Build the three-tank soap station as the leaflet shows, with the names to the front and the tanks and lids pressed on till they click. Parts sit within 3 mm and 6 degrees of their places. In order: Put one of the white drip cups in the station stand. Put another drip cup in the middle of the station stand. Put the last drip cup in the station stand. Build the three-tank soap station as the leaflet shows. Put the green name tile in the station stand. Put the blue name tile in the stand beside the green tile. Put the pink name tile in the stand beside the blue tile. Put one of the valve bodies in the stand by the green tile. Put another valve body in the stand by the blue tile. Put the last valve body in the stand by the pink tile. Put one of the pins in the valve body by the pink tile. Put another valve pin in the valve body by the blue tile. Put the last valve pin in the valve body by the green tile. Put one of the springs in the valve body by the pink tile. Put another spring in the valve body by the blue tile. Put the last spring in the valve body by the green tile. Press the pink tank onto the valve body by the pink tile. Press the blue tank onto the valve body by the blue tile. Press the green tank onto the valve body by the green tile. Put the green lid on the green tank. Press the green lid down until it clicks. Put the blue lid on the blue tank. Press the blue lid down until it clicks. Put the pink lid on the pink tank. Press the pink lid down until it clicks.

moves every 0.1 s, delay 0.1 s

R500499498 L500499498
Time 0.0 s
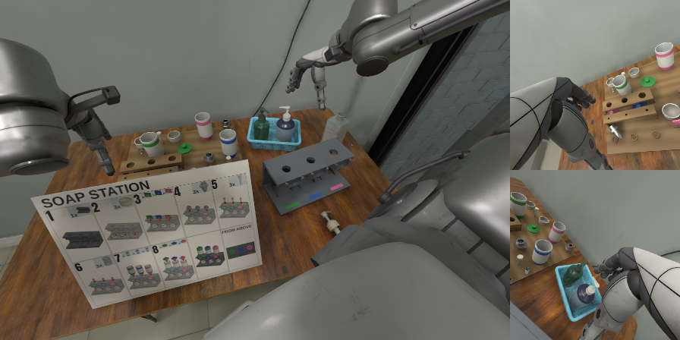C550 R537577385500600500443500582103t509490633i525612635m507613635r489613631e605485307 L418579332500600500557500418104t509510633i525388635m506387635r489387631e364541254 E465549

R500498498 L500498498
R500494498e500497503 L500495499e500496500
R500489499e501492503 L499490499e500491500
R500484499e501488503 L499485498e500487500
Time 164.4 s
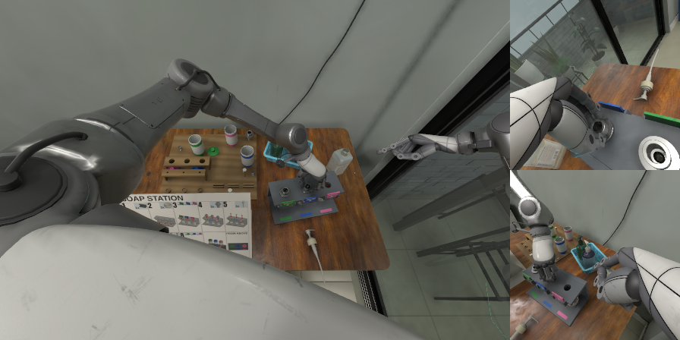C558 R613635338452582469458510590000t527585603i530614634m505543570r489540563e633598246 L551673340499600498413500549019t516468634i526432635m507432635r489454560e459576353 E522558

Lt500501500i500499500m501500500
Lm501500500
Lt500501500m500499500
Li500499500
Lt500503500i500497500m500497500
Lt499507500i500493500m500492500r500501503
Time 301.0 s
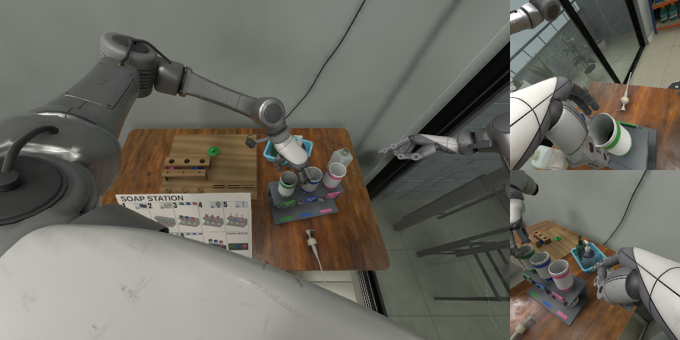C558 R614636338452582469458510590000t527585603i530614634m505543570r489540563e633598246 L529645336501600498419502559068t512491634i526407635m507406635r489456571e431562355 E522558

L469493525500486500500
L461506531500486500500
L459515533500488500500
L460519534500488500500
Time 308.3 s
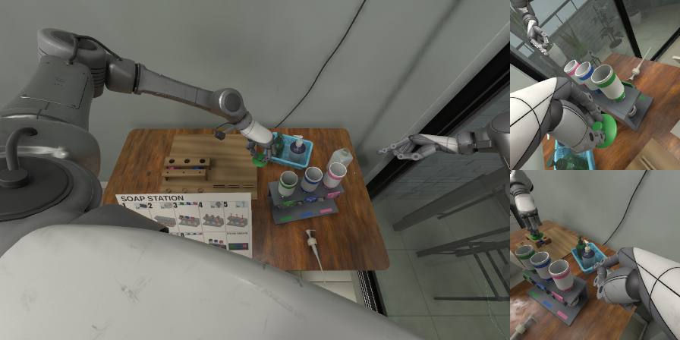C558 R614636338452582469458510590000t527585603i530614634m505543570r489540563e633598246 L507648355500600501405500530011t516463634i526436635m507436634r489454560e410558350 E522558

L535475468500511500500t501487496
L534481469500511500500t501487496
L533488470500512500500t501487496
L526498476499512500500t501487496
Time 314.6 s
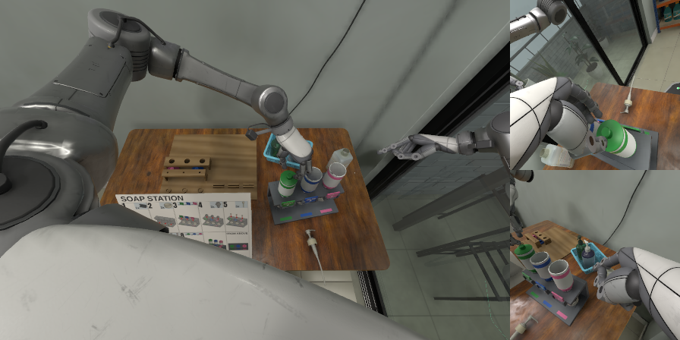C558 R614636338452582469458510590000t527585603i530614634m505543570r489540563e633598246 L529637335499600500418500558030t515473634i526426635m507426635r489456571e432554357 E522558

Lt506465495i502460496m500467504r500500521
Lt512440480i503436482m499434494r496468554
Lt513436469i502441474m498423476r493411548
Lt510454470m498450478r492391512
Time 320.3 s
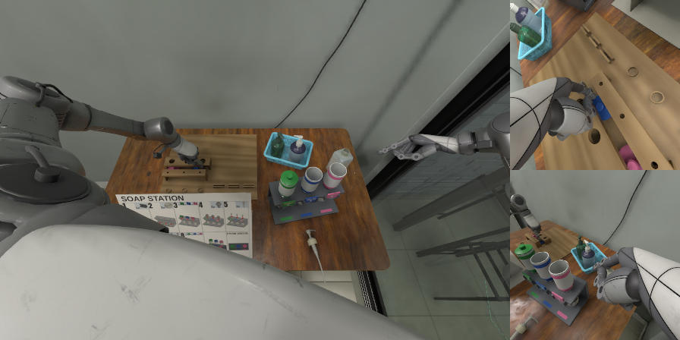C558 R614635338452582469458510590000t527585603i530614634m505543570r489540563e634598246 L423693380464592513407464495000t527414602i531381631m506457571r490460563e386572330 E522558

L499505497511503500500
L500504498508502500500
L500504499
L500503499
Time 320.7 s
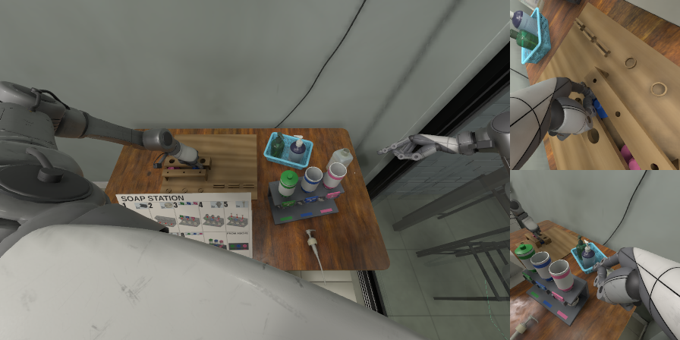C558 R614635338452582469458510590000t527585603i530614634m505543570r489540563e634598247 L423696380464589527407465493000t527414602i531381631m506457571r490460563e384573328 E522558

L500501499
Li500501501
L500500499496499500500i501501501
L500501500491498500500i501500501
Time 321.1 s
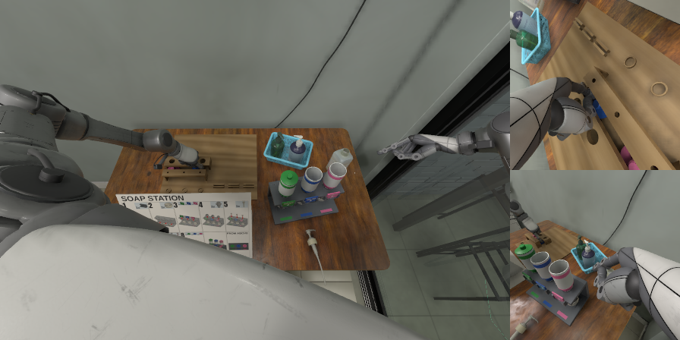C558 R614635339452582469458510590000t527585603i530614634m505543570r489540563e634598247 L423696380465590527406465493000t527414602i530382631m506457571r490460563e383574327 E522558

L500502500486497500500
L500502500483496500500i501500500
L500501500482496501500i501499499
L501501499482496501500
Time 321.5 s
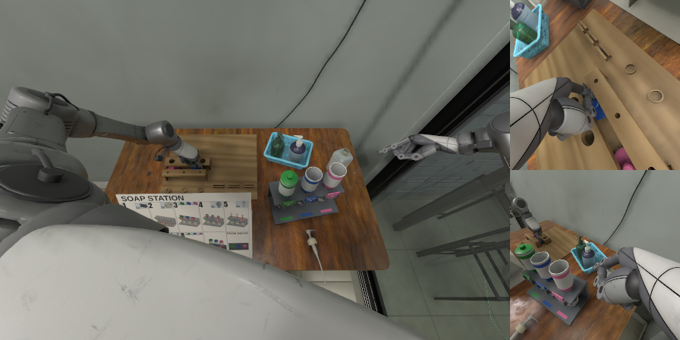C558 R614635339452582469458510590000t527585603i530614634m505543570r489540563e634598247 L423697379465593506406465496000t527414602i531381632m506457571r490460563e387577329 E522558

L501501498482496501500i500500499
L501501498482495501500i500501500
L501502498482496501500
L501502498483496501500i500501501
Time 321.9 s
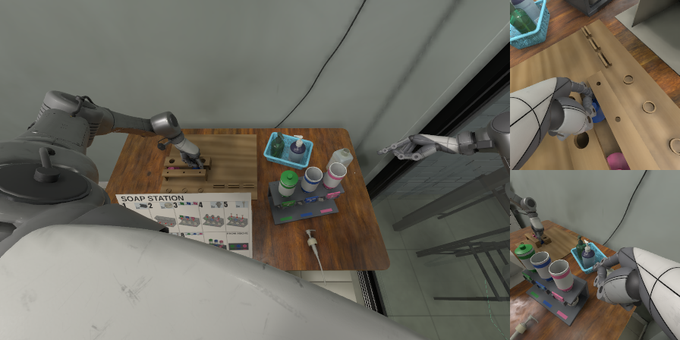C558 R614635338452582469458510590000t527585603i530614634m505543570r489540563e634598246 L423698378465591479407464500000t527414602i531381631m506457571r490460563e396583334 E522558

L501501498486497502500
L501500498490498502500
L501500498495499501500
L500499498
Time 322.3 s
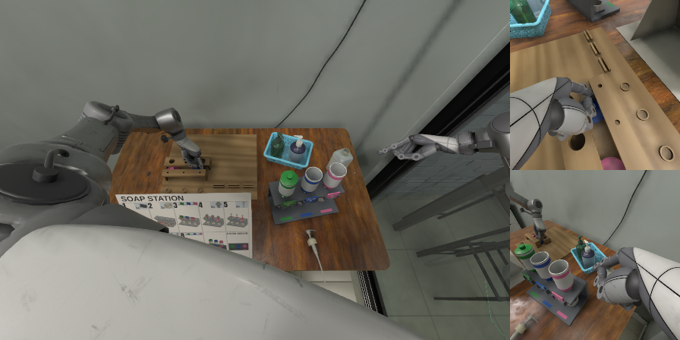C558 R614636338452582469458510590000t527585603i530614634m505543570r489540563e634598246 L423699377465585461407463503000t527414602i531382632m506457571r490460563e408592336 E522558

L499496498501500501500i500499500
L500493499502501501500
L500493500506501500500i500499499
L501494499510502499500i500499499
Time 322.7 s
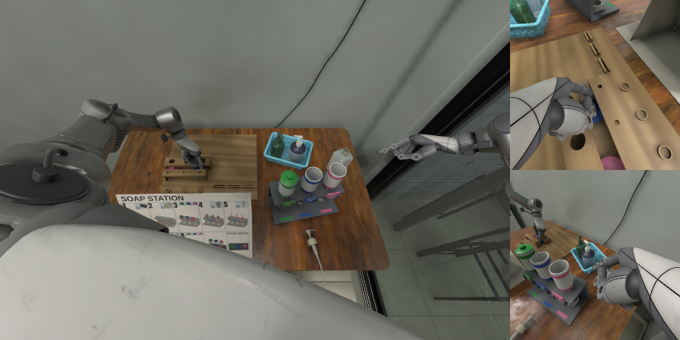C558 R614635338452582469458510590000t527585603i530614634m505543570r489540563e634598246 L423697377464585463407462503000t527414602i531381632m506457571r490460563e408591337 E522558

L500494499513503499500i500500499
L501493499515504499500
L501492499517504499500
L501492500516503499500
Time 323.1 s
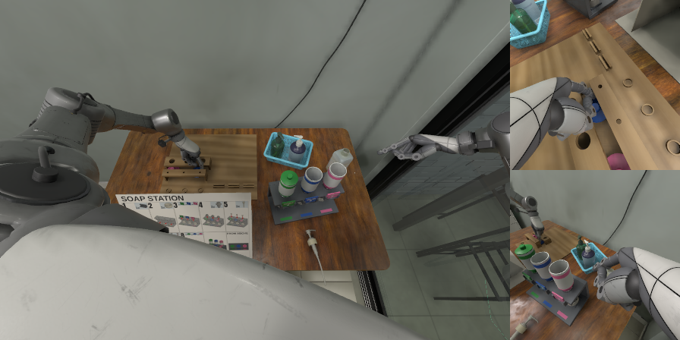C558 R614635338452582469458510590000t527585603i530614634m505543570r489540563e634598246 L424695378463591482407463500000t527414602i531382631m506457571r490460563e397581335 E522558

L501494500513502499500
L501495499509502499500
hold
L501498499
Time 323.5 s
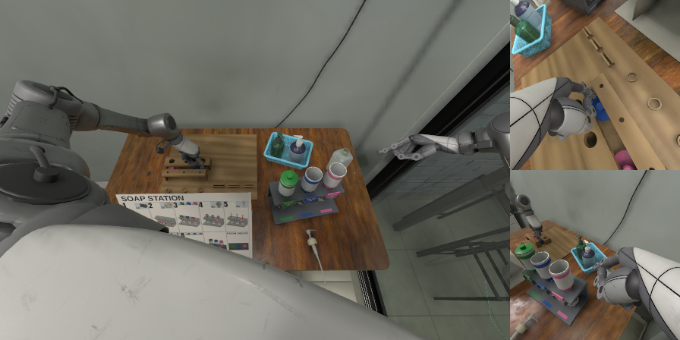C558 R614635338452582469458510590000t527585603i530614634m505543570r489540563e634598246 L424693379464593499407464497000t527414602i531382631m506457571r490460563e390575332 E522558

hold
hold
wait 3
L501498499
hold
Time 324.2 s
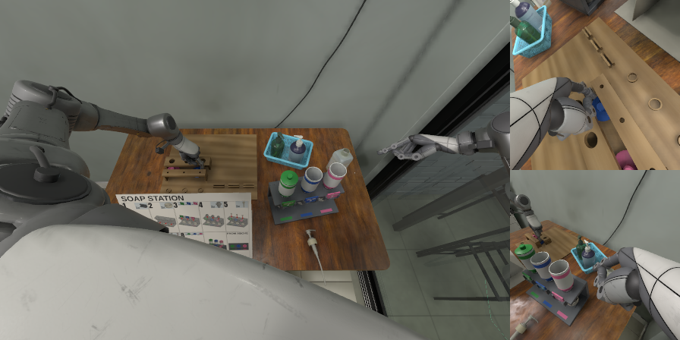C558 R614635338452582469458510590000t527585603i530614634m505543570r489540563e634598246 L424693379464593499407464497000t527414602i531382631m506457571r490460563e389575332 E522558

hold
hold
L499499498505502500500
L498499498510504501500
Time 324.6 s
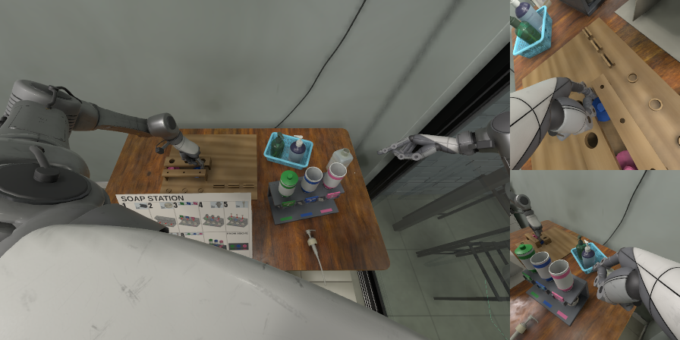C558 R614635338452582469458510590000t527585603i530614634m505543570r489540563e634598246 L424693379464593499407464497000t527414602i531382631m506457571r490460563e389575332 E522558

L498500498514506501500
L498500498516506501500
L498501497516505501500
L499501498516505501500
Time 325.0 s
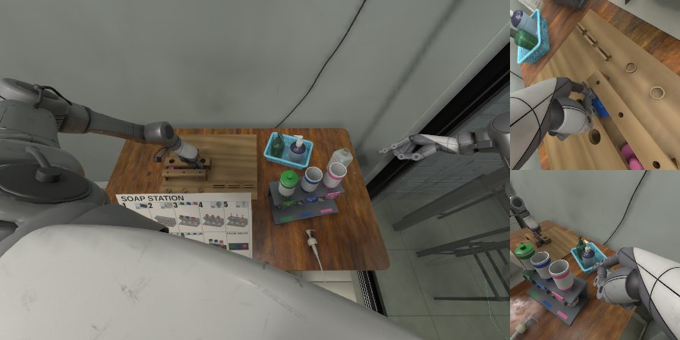C558 R614635338452582469458510590000t527585603i530614634m505543570r489540563e634598246 L423694380463591521407463497000t527414602i531381630m506457571r490460563e385572330 E522558

L499502498512504500500
L500502498508502500500
L499502498502500500500
L498500499497499500500
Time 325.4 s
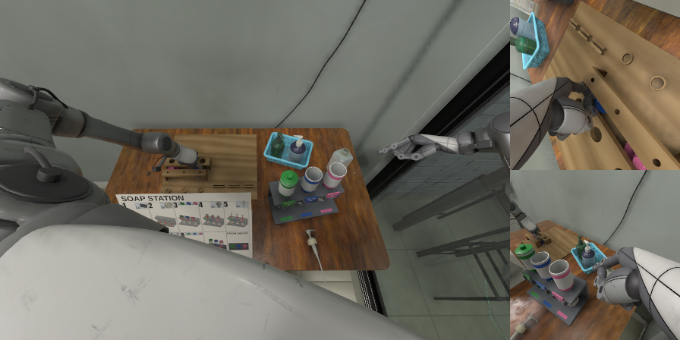C558 R614635338452582469458510590000t527585603i530614634m505543570r489540563e634598247 L423695380464586536407463495000t527414602i531381630m506457571r490460563e383571328 E522558

L496500499492498500500
L496499500488497500500
L497499500485495501500
L497499500483493501500
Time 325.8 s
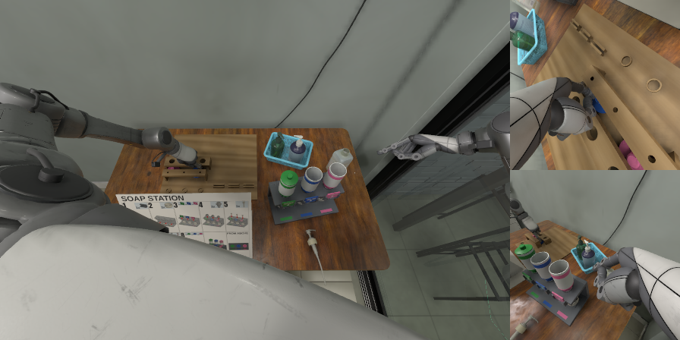C558 R614635339452582469458510590000t527585603i530614634m505543570r489540563e634598247 L421695380463590523407463497000t527414602i531381630m506457571r490460563e383573328 E522558

L496500499483492502500
L496500498483492502500
L495499498483492503500
L495499496483492504500
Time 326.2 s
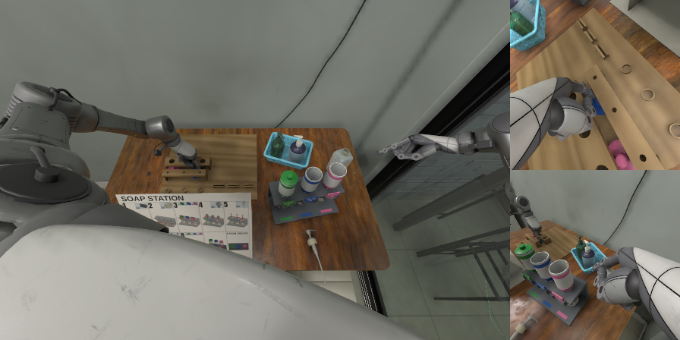C558 R614635338452582469458510590000t527585603i530614634m505543570r489540563e634598246 L419696379460591496409460496000t527414602i531381630m506457571r490460563e389575332 E522558

L495499497484492504500i500500501
L495499497484492505500
L495500498483494505500
L496500499484496504500
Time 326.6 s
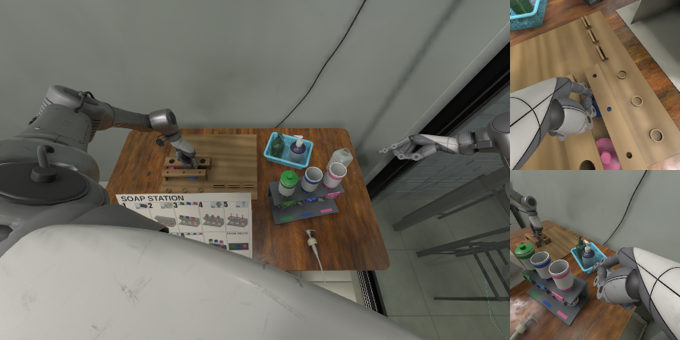C558 R614635338452582469458510590000t527585603i530614634m505543570r489540563e634598246 L417696376457585469412453497000t527414602i531381631m506457571r490460563e398581336 E522558

L496501499487497503500
L498500499490499502500
L499499498494500501500
L500498497499500501500i500500499
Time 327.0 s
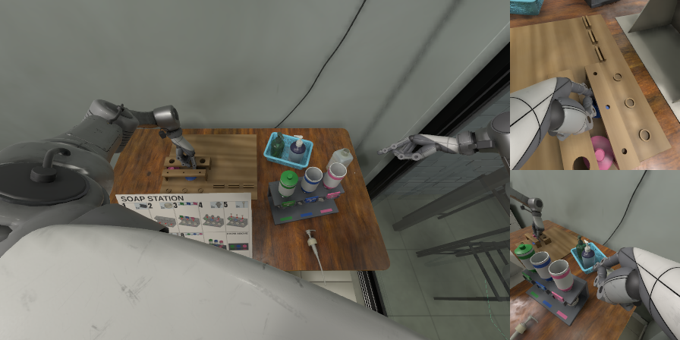C558 R614635338452582469458510590000t527585603i530614634m505543570r489540563e634598246 L415696376456576453413451502000t527414602i531381631m506457571r490460563e411592338 E522558

L500497497504500501500i501499499
L501495498509501500500i501500499
L501494498512502498500i501500500
L501494498515504496500
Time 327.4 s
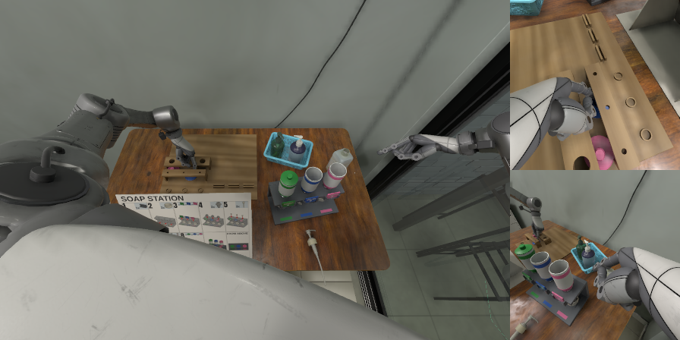C558 R614635338452582469458510590000t527585603i530614634m505543570r489540563e634598246 L415695376455579459413450499000t527414602i531381631m506457571r490460563e407588338 E522558

L501494499516506496500i501501501
L501494500516506496500i501500500
L501495501515507495500
L500495501514507496500i499500500
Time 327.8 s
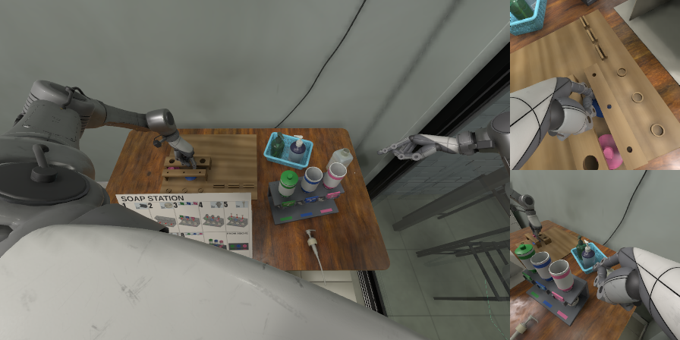C558 R614635338452582469458510590000t527585603i530614634m505543570r489540563e634598246 L416694377457588482411455496000t527414602i532382631m506457571r490460563e394577335 E522558

L500496501512505497500i499500500
L500497500509504498500
hold
hold
